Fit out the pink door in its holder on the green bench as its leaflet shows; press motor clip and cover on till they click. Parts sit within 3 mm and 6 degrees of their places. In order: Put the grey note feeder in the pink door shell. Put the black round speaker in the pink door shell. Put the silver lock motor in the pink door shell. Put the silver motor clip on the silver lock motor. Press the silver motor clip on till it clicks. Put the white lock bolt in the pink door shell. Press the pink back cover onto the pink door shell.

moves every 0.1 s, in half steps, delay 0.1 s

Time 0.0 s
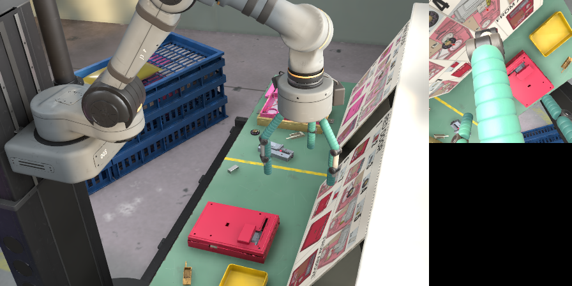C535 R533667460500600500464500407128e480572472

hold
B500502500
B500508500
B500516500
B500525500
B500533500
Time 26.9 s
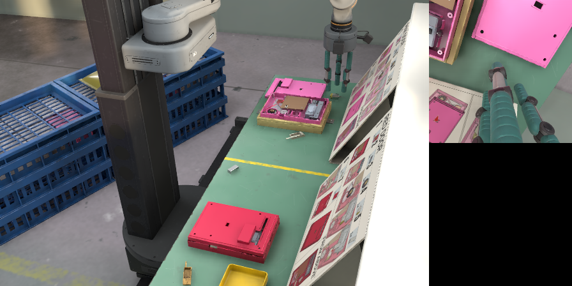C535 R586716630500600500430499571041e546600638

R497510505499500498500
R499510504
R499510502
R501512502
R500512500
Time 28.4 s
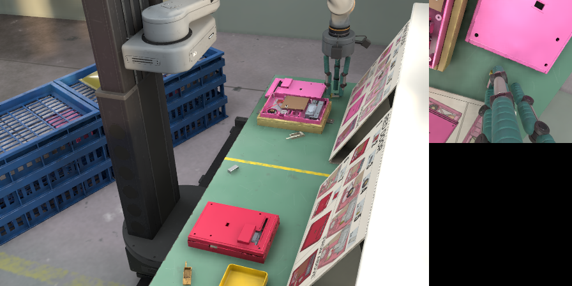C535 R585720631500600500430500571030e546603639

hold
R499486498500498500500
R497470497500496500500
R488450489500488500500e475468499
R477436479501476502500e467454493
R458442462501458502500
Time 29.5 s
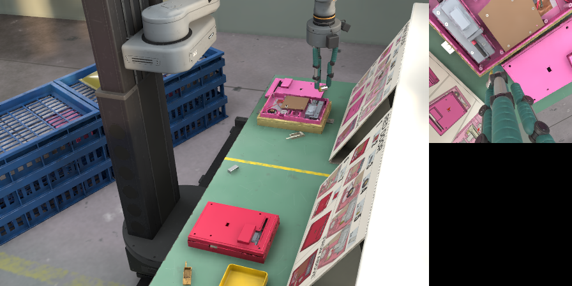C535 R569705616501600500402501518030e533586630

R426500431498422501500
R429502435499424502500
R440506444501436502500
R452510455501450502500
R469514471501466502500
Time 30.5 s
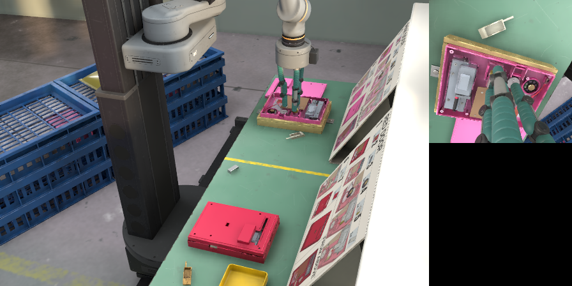C535 R545709594500600500423500437030e525582611

hold
R500504500
R500508500
R499510498
R499510498
R500510500
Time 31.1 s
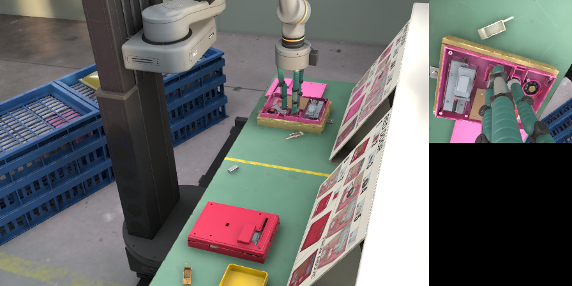C535 R545710594500600500423500437030e526583611

R500510500
R500510500
R500510500
hold
hold
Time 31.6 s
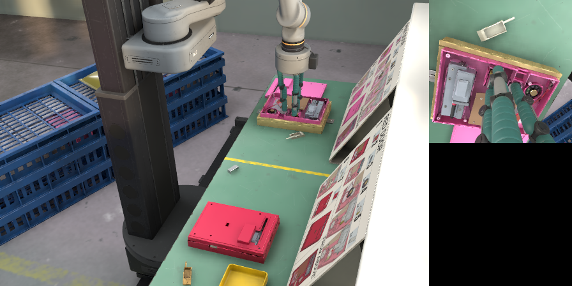C535 R545712594500600500422500437030e527585610

R500500500
hold
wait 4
R500500500500498500510
R500500500500498500507
hold
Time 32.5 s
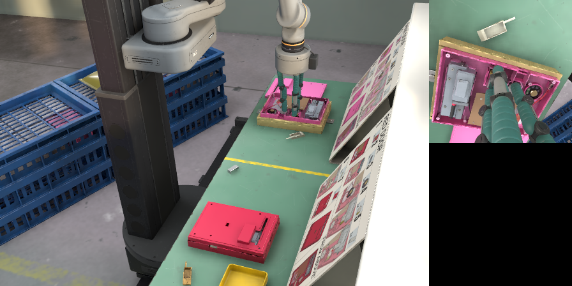C535 R545713594500600500423500436032e527585610

hold
R499498498
R499490498
R491486490500494500491
R478486475500486500500
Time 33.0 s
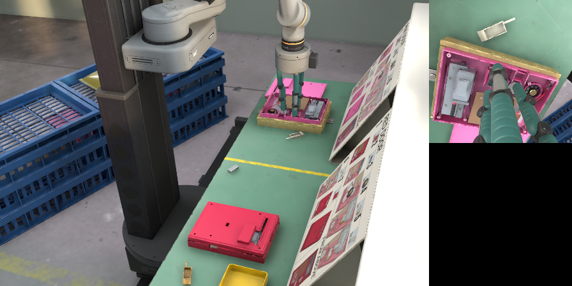C535 R544711594500600500423500436036e527584610

R462490455500476500500
R447496436501466502500
R437498424501458502500
R431500418500454500500
R430500414500452500500
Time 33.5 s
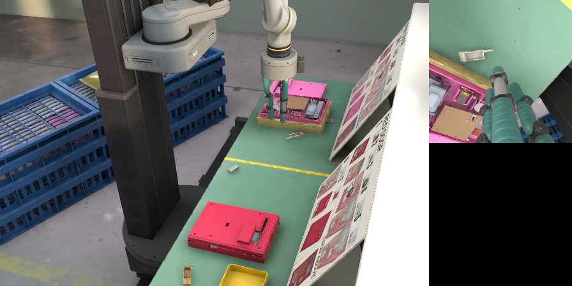C535 R531710578500600500445500416028e520581599

R428500414500452500500
R428500414500452500500
R425500413500452500500
R427502413501452502500
R430504414499452502500e456514442
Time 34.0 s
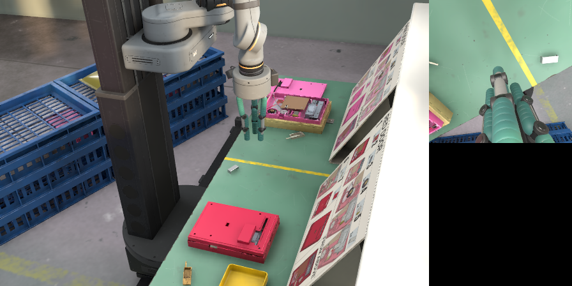C535 R511710555501600501487501401028e507581579

R434512423498456501500e456518446
R445522439498464501500
R463530457498474501500
R483530476498486501500
R493524491
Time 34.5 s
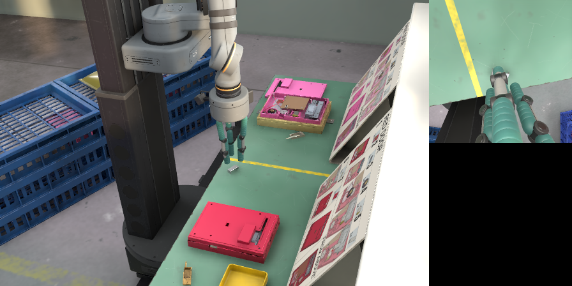C535 R497715539500600500520500402028e496587564

hold
hold
hold
hold
R500502500
R498504501
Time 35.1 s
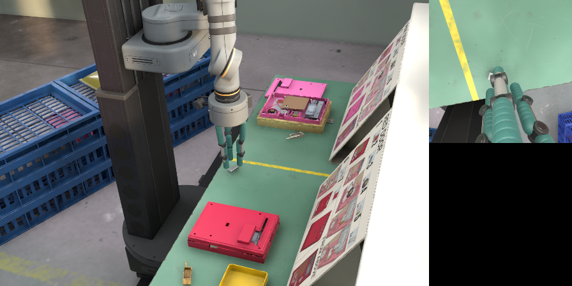C535 R496717538500600500520500402028e496589562

R496508499500498500500
R496510499
R496510499
R498510501
R498510501
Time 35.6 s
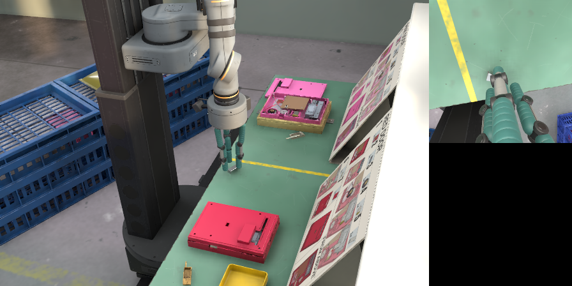C535 R496719538500600500521500402028e495591561

R500510500
R500510500
R500510500
R500508500
hold
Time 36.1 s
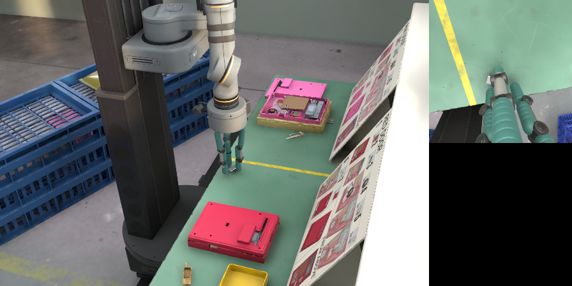C535 R495722538500600500521500402028e495593559

hold
R500500500500500500484
hold
hold
hold
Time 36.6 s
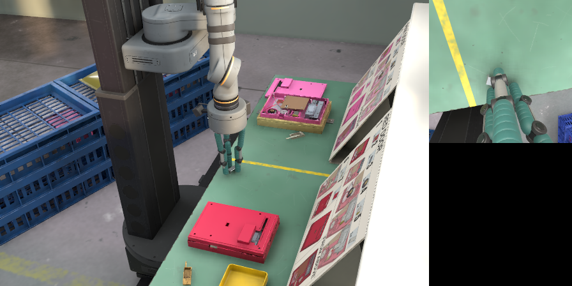C535 R495722538500600500521500402020e495593559

hold
hold
R500500500500500500495
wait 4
R500486500
R503470503500502500500
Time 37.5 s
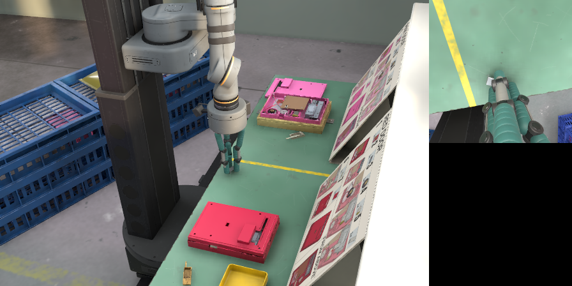C535 R495722538500600500521500402016e495593559

R513452515500508500500
R527442530500516500500
R546450553502528501500
R563468574502540501500
R574486585500548500500
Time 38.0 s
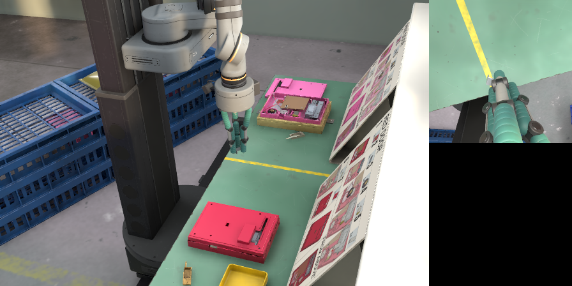C535 R503710546500600500505500400016e499583570

R580496592500550500500
R578500592502550499500
R578500590502550499500
R577500588502552499500
R579500588500552500500
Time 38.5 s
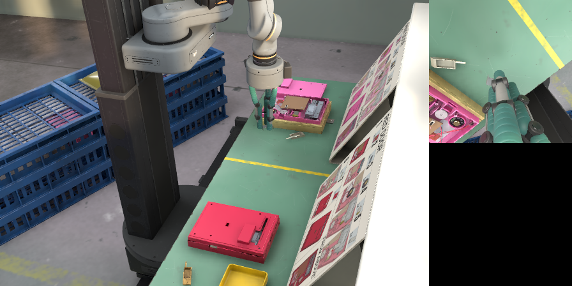C535 R524709570499600500459500409016e513580589

R577502586499548498500
R572502584499546498500
R560502570501540498500
R546504551501530498500e520510542
R528510532502518499500e513512525
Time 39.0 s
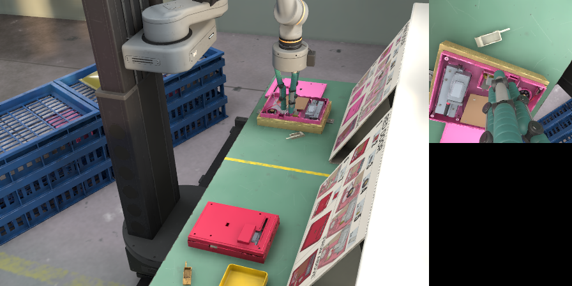C535 R543709592499600500426499433016e525581607

R513512515500510500500
hold
R502502499
hold
hold
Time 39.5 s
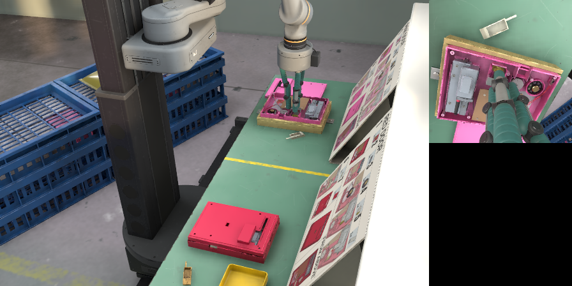C535 R546711595500600500422500438016e527584611

R500502500
R500506500499500498500
R500508500
R498510501
R498510501
R500510500
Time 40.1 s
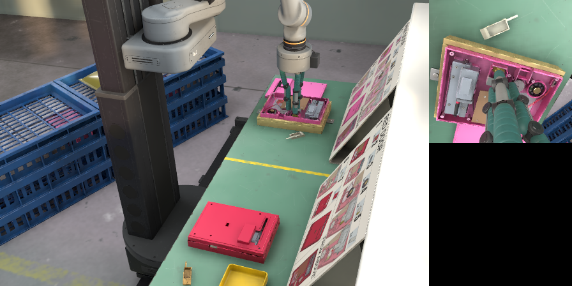C535 R546713595500600500422500438016e528585610

R499508498
hold
R500500500
hold
hold
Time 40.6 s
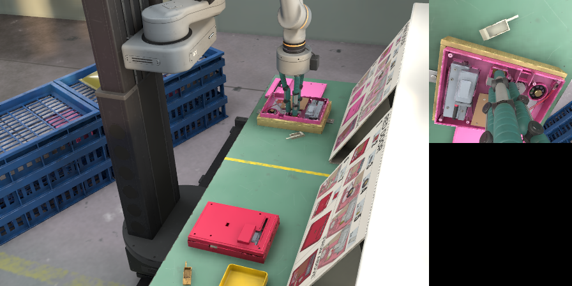C535 R546714595501600500422500438016e528586610

hold
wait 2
R500500500500500500510
R500500500500500500506
hold
R500496500
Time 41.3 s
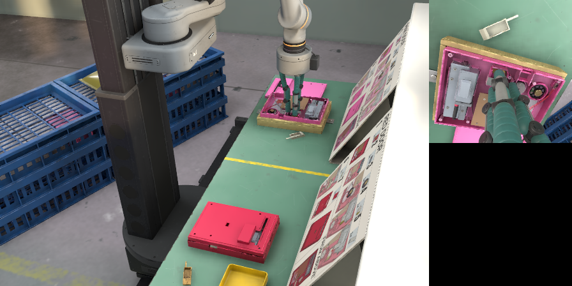C535 R546714595500600500422500438020e528586610

R500492500
R502494499
R507498496500500500485
R509500495
R510500497
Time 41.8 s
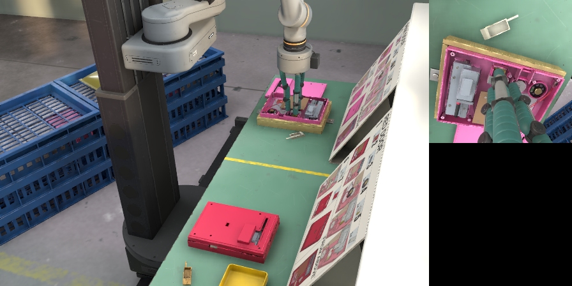C535 R546713595500600500422500438021e528585610

R506504498
R502506499
R500510500
R500510500
R500512500
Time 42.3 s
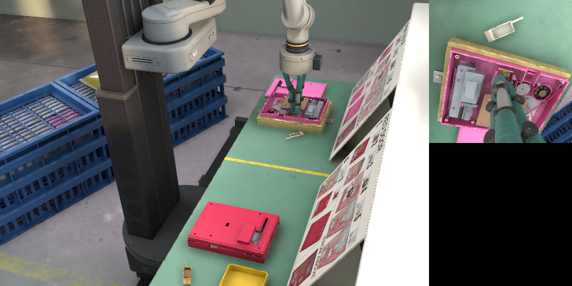C535 R548714594500600500422500438004e529586610

R500516500
hold
hold
R500510500
R500506500
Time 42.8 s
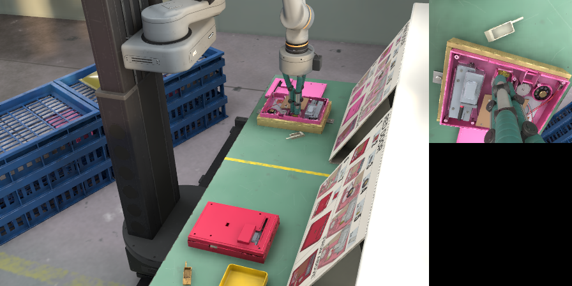C535 R548714594501600500422500438002e529586609

R500500500
hold
hold
hold
R497488497500496500529
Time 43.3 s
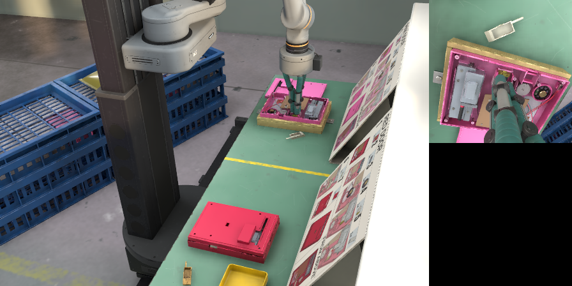C535 R548714594500600500422500438004e529586610

R495478491502490501500
R488474474502474499500
R483478455500456500500
R474488439500440500500
R470502430500432500500
